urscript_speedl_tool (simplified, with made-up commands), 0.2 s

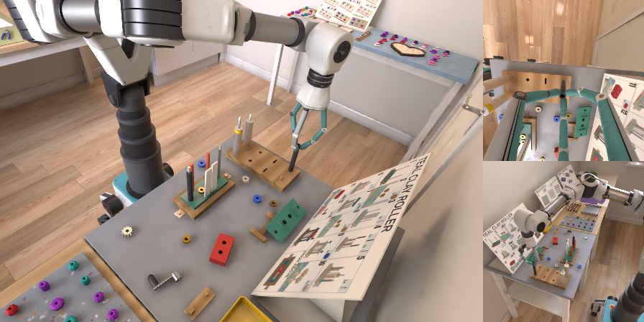R 217 509 613, 0 100 0, 43 0 -90, 10, tips 0 -13 199, 9 5 200, -9 5 200. Base. Camera 637, 7 69 72, 100 -10 0

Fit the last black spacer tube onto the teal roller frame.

speedl(in_tool([-0.001, 0.001, -0.010, 0.00, 0.00, 0.00]), a=5)
rq_move(255)
set_thumb([0.000, 0.005, -0.002])
set_index([-0.006, -0.003, -0.004])
set_middle([0.006, -0.004, -0.004])
set_base([0.000, 0.000, 0.00])
